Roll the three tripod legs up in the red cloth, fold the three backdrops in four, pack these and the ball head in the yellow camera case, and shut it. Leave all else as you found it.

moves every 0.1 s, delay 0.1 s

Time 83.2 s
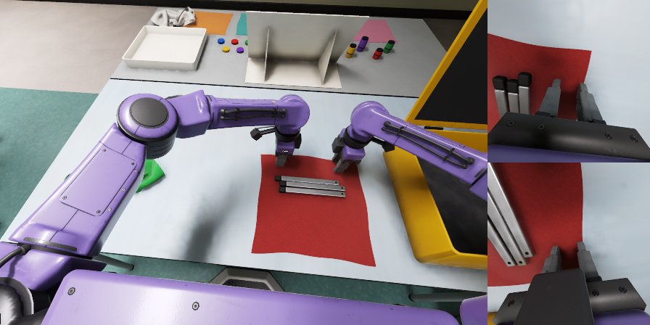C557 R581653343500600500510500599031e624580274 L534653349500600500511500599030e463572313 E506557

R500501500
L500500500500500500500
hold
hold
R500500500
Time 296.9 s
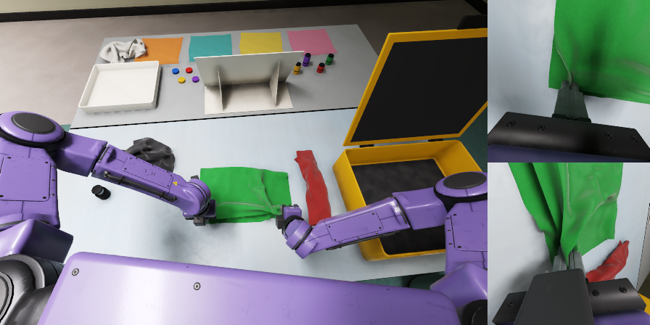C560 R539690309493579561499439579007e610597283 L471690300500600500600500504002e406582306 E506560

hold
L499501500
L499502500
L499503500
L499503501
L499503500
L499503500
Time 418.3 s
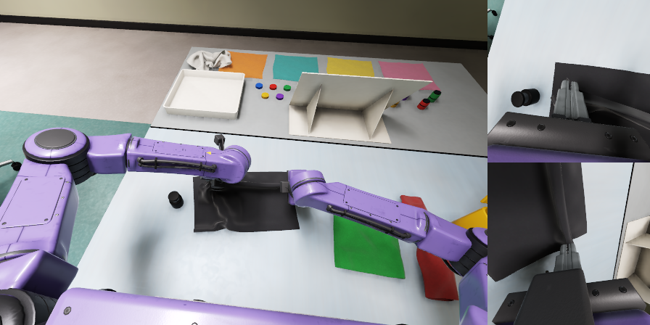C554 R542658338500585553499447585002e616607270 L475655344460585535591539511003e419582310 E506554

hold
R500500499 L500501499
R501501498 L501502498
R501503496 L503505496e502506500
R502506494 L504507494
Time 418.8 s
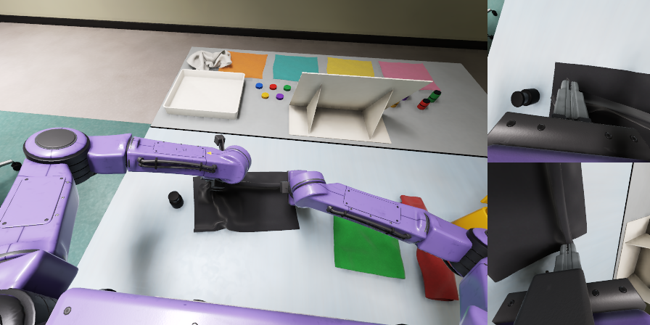C554 R542658338500585553499447585002e616607270 L475655344460585535591539511003e419582310 E506554

R503508493 L505510493
R504510492 L505513492
R505511491 L505515492
R504512491 L505515492500501500500
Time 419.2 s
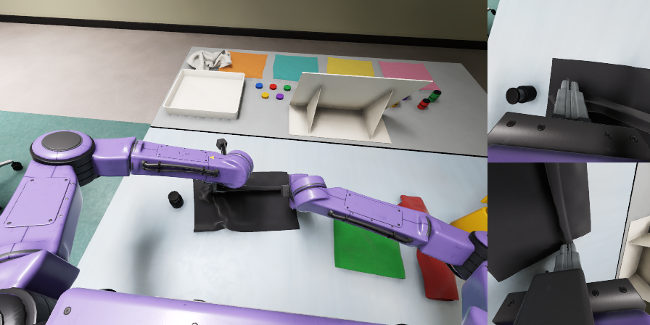C554 R542660336500585553499447585002e617607269 L477658342460585535591539511003e420584311 E506554

R505513491 L505515493
R504514492e503505491 L505516493
R505514493 L504517494
R504513494 L503515496e503510499
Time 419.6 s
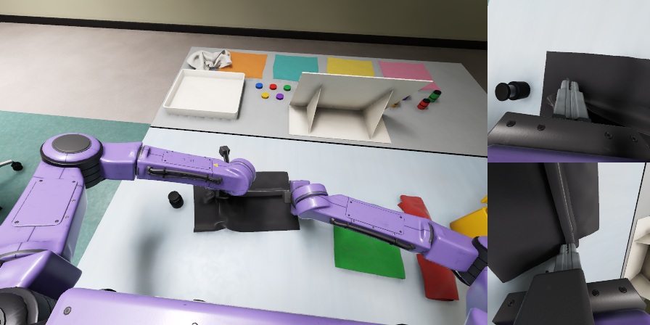C554 R544664333500585553499447585002e619608266 L478663340460585535591539510003e423587311 E506554

R503510497 L502511498e502508499
R501506500 L501506501500500499500e501506499
R500503504 L500503503e499503499
R499501506 L499501506e499502499
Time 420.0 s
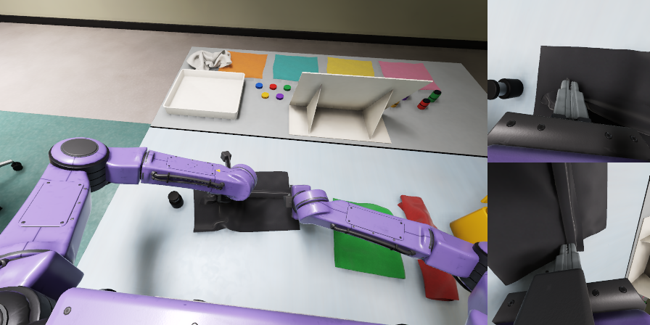C554 R545668332500585553499447585002e619609264 L479667339460585535592539510003e424589311 E506554

R499501509 L498501508500499500500
R499500512 L497500511
R498501515 L496500514
R498500518 L496500516
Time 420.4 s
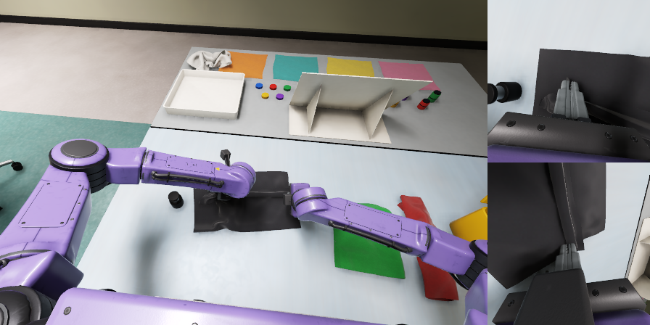C554 R545669334500585553499447585002e618609266 L479668341460585535592538511003e423590310 E506554

R496500521 L495500519501500500500
R496500524e489503511 L494500520e498502499
R496500525e488503512 L493500521501499500500e498502499
R495500524e488503511 L493500520e498503499
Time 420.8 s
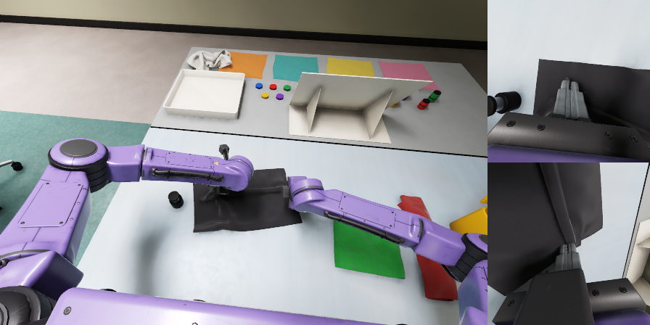C554 R544669341500585553499447585002e615609269 L477668347460585535592538511003e423590310 E506554

R496500520e491502510 L495500517
R497500514 L496500512
L498500507
hold
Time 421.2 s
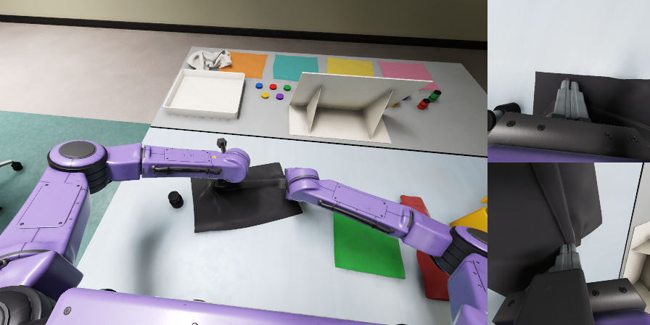C554 R543668347500585553499447585002e612610273 L476668352460585535592538512003e423590310 E506554

R500500501
hold
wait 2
R500498500 L500498499
R500495499500499500500 L500495499500499501500
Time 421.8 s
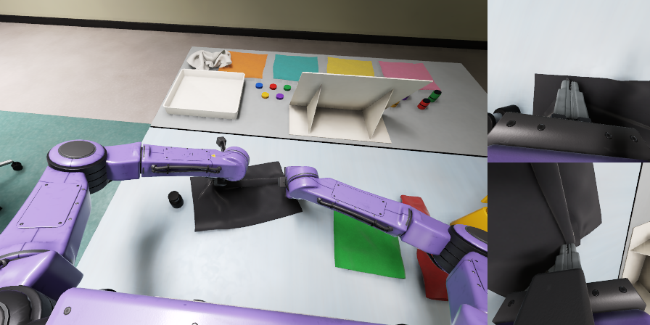C554 R542668348500585553499447585002e612610273 L475668353460585535592538512003e423590310 E506554

R500489499501499500500 L501490497500499502500
R500484499502498500500 L502486496499498503500
R499479499503498500500 L502482495499497505500
R499478499503497500500 L501480494499496505500
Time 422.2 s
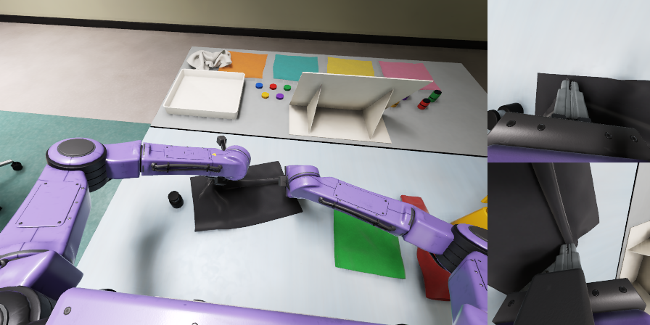C554 R542666348499584554499446584002e613609273 L475665353459584535591539513003e423589310 E506554

R499479500504497500500e505495497 L500480495499496506500
R499481500504497500500e505497496 L499481496499496506500
R498485501504496500500 L498484497498495507500
R496489502505495501500 L497486498497494507500e513493504
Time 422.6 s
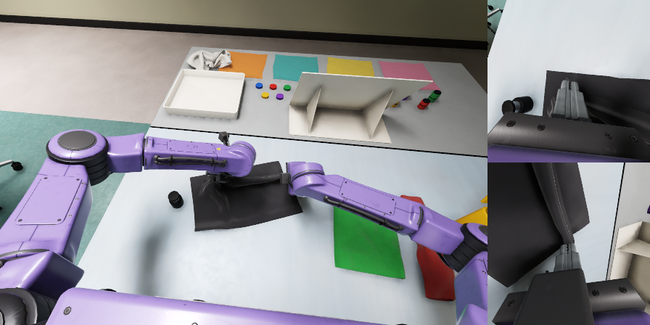C554 R542659348497582557496443582002e615607272 L476659351453582532588545516003e426585312 E506554

R495492505506494501500 L496488498495492508500
R493493508507493501500 L495488498495492509500
R491494510507493501500 L493489498494491509500
R489495512507492501500 L492490498494491509500
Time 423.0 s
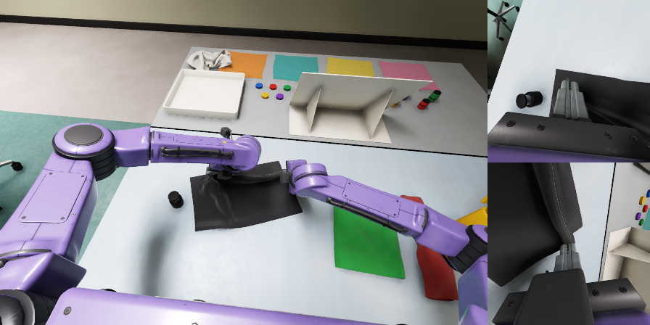C554 R541656349493579561491438578002e616606272 L475655350444579525583553520003e430582313 E506554

R488496512506493501500 L491492499495491509500
R489497512505494501500 L491494499495493508500
R492498510504495501500 L493496499497495506500
R494499507 L494497500498496504500
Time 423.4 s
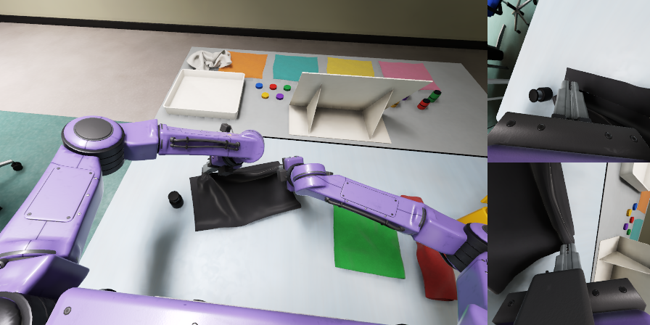C554 R537654353487574566486433573002e615606273 L472652350434574514575562524003e436579314 E506554

R496499504502498500500
hold
hold
hold
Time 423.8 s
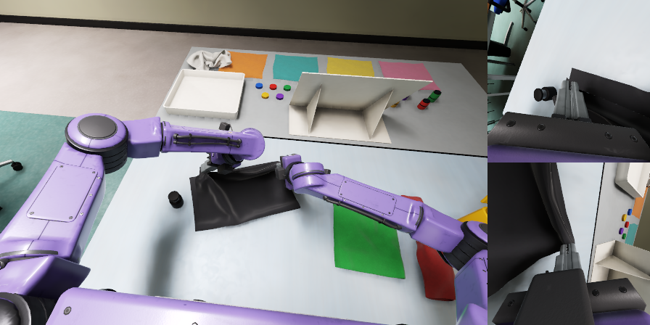C554 R535654355485573567484431571002e614606273 L470651350432572511572565526003e437578315 E506554

hold
R500501501 L500502500
R500503502 L500504501
R500507505 L501509503501501498500
R500511507499500500500 L501512505502501497500e494513498
R501514509 L501516507504502496500
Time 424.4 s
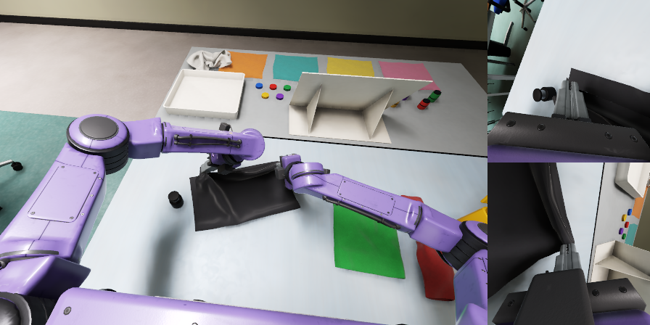C554 R535655356485572567484431571002e614606274 L471652350432572511572564525003e437579315 E506554

R501515511 L501518508504502496500
R501515510499500500500e493506503 L501518508505502495500
R501514509498500500500e493506503 L501517507504502494500
R501514507494500499500 L501516506504502491500
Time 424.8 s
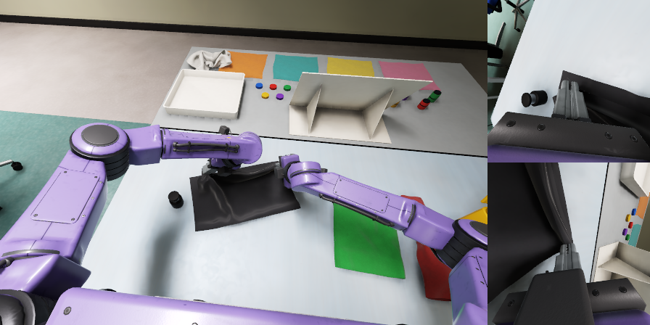C554 R536659359485573566484432572002e612607275 L471658352435575515576560526003e436584314 E506554

R501514505491500498500 L501517505502502489500
R501513503488500497500 L501516504501502487500
R502513502487500497500 L502515504500501486500
R502511501487500497500 L502513503500501485500e475509492
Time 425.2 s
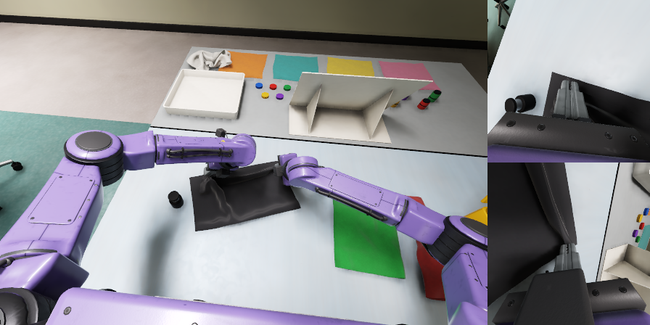C554 R536664361486579560483438577002e609608277 L471663354444581518582550527003e431587313 E506554

R502510501486500497500 L502511503500501485500e477510492
R502508501486500497500 L501509502499501485500
R501506500486500497500 L500507502497501486500
R501504500486499497500e486497512 L501506501495501487500
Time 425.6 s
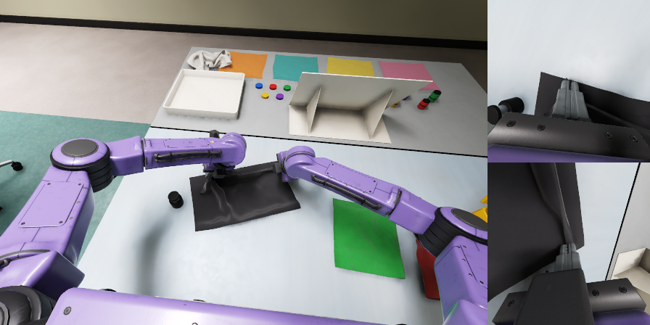C554 R537668361489587548482451585002e605606281 L472667355458589519590537525003e424590310 E506554

R501503500485500497500e485497512 L501505501494500487500
R501504499485500497500 L501504500494500488500
R501504500485500496500 L501504500494500487500
R501504499485500496500 L501503500494500488500
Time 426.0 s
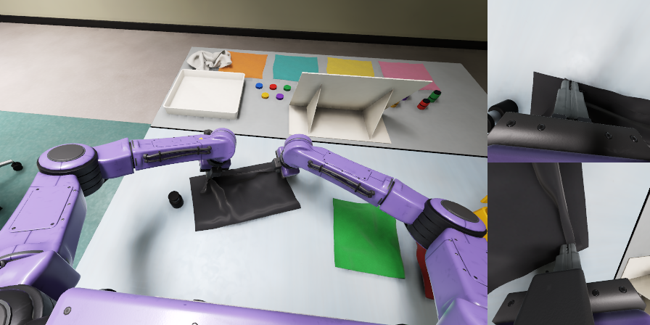C554 R537669362492594533480466592002e601605285 L472669356472595513594525523003e418591309 E506554

R501504499485499496500 L501503501494500487500
R501504498485500497500 L501503500494500488500
R501504498485500497500 L500502500494500487500
R501504498486500497500 L500502500495500488500
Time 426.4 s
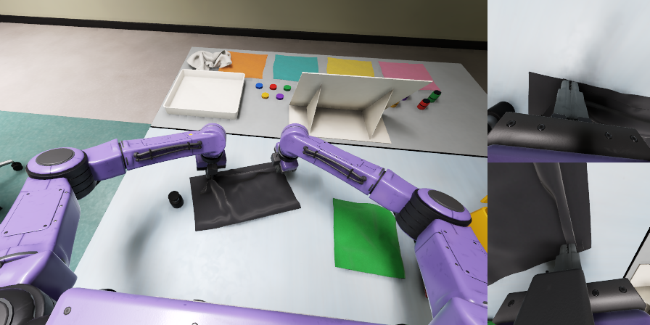C554 R537669362496598518479482596002e595603290 L473670356485599507597513522003e414592307 E506554

R501503499487500497500 L500501501495499489500e490507493
R501503499490500497500 L501501500496500492500
R501503499493500498500 L501501500497500495500
R501503499496500499500
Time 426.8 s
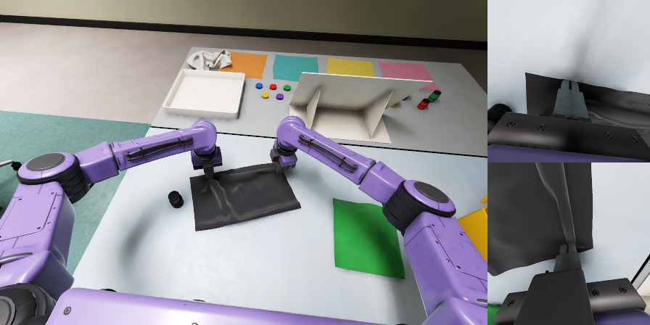C554 R538670361499600504478496598002e589601294 L473670356497600501598503522003e411594305 E506554

hold
L500501500
hold
hold
R500503500499500500510 L499501500500500499510
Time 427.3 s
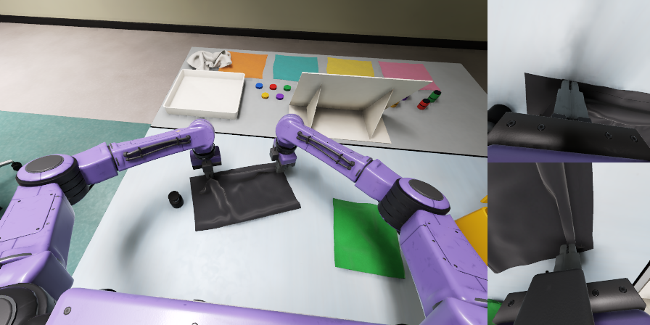C554 R538670361499600501478499598002e587601294 L473670356499600500598501522003e411594304 E506554

R500503500499500500506 L498501499500500499509
R500503501 L496501499
R500501502500500500503 L496500499500500500504
R500500502e497503500 L495500499
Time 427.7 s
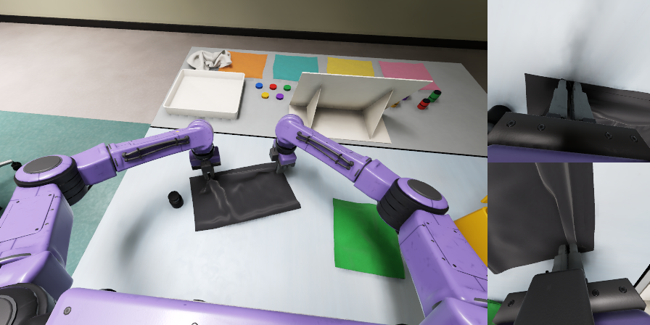C554 R537670361499600500478500598006e586601294 L472670355500600500598500521012e410594303 E506554

R500500502501500500504 L496500499500500500507
R500501502 L496501499
R499501502500500500503 L496501499500500500506
R499501502 L496500499
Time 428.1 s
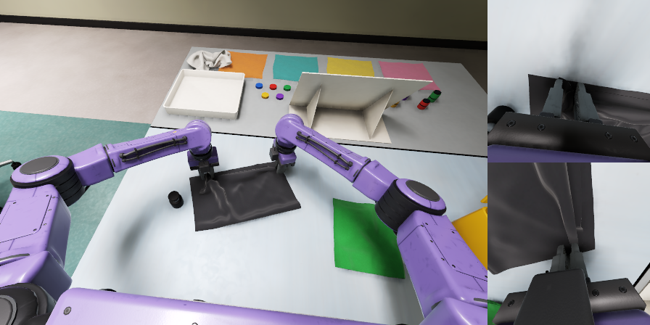C554 R537670362499600500478500598011e586602294 L471670355500600500598500522023e409594303 E506554

R499500502500500499503 L495500499500500500505
R500500503 L495500499
R500501503500500500503 L495501499500500500506
L495501499
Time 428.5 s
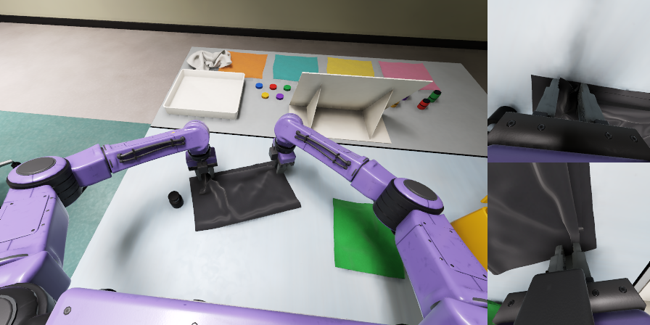C554 R537670362500600500478500598017e585602294 L469671355500600500598500522034e407594302 E506554

R500501502500500500503 L496500499500500500506
R500501502 L496500499
R500500502500500500503 L496500499500500500506
R500501502 L496500499
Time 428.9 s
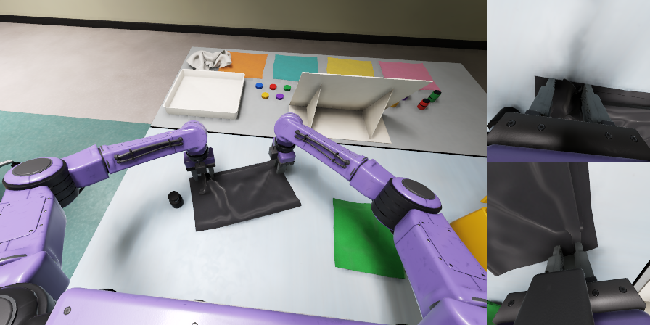C554 R537671363499600500478500598023e584601295 L468671354500600500598500522047e406594302 E506554

R499501502 L496500499500500500506
R499501502 L496500499
R499500502 L496500500
L497501500
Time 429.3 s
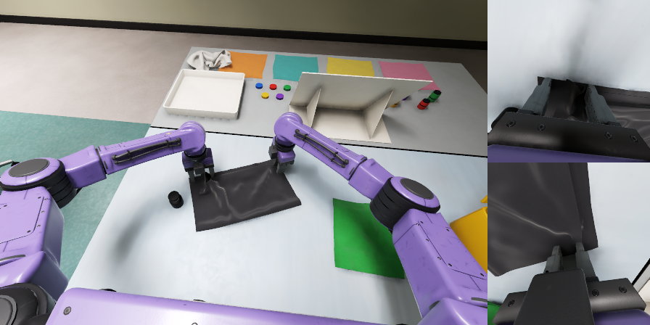C554 R537671364499600500478500598025e583601295 L466671354500600500598500522059e405593301 E506554

R500501501500500500503
hold
hold
hold
hold
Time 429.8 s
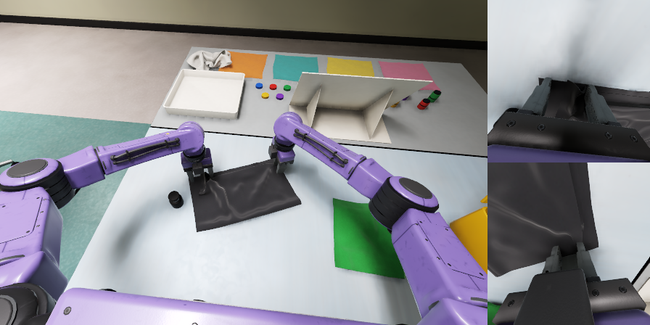C554 R537671364499600500478500598028e583601295 L466671354500600500598500522059e405593301 E506554

R500499500 L500498500
R500496500500500500503 L499495500
R500491501 L499490500
R500486501 L499486500
R500481501500500500503 L499482499
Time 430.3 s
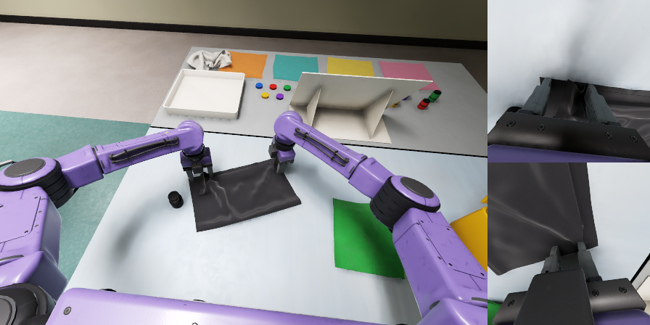C554 R537669364499600500478500598031e583601295 L465669354500600500598500522059e404593301 E506554

R499478501500500500506e504494501 L499479500500500500503e496493499
R499476501 L499477500e496494499
R500477501 L499477500
R500478501 L499478500
